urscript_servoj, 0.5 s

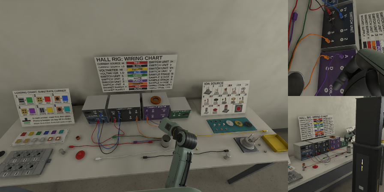R joints -63 5 122 30 -80 -81, 232 516 157, 39 51 -77, -76 65 5, 13, tips 19 34 149, 20 79 150, 8 52 89, -13 48 79. Torso joints 704. Base. Head 86 42. Camera 36 84 841, 5 74 -67, 100 -7 0
servoj([-1.1048, 0.0890, 2.1241, 0.5178, -1.4020, -1.4207])
rq_move(227)
set_thumb([0.019, 0.034, 0.149])
set_index([0.020, 0.079, 0.150])
set_middle([0.008, 0.052, 0.089])
set_ring([-0.013, 0.048, 0.079])
set_torso([0.704])
set_base([0.000, 0.000, 0.0000])
set_head([1.4995, 0.7318])

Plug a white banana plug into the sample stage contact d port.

servoj([-1.0249, -0.0760, 2.1725, 0.3213, -1.2084, -1.2675])
rq_move(228)
set_thumb([0.019, 0.033, 0.148])
set_ring([-0.013, 0.048, 0.080])
set_base([0.000, 0.000, -0.0003])
